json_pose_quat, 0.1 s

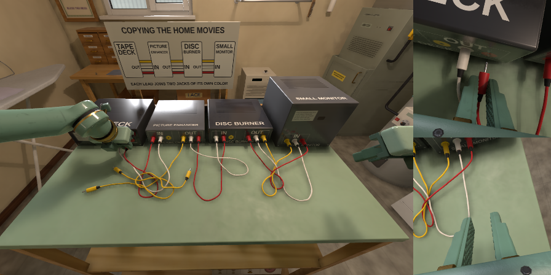R 427 -378 174, 45 -1 -89, 0 -100 1, 22. L 593 295 45, 45 0 -89, 0 -100 0, 12. Base. Head 0 41. Camera 178 0 453, 75 0 -66, 0 -100 0
{"right": {"position": [0.427, -0.378, 0.174], "rotation": [0.006, 0.973, 0.002, 0.229], "gripper": 0.022}, "left": {"position": [0.593, 0.295, 0.045], "rotation": [0.002, -0.973, 0.001, -0.232], "gripper": 0.012}, "base": [0.000, 0.000, 0.000], "head": [0.000, 0.722]}

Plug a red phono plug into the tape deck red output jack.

{"left": {"position": [0.595, 0.295, 0.046], "rotation": [0.002, -0.974, 0.001, -0.227], "gripper": 0.000}}
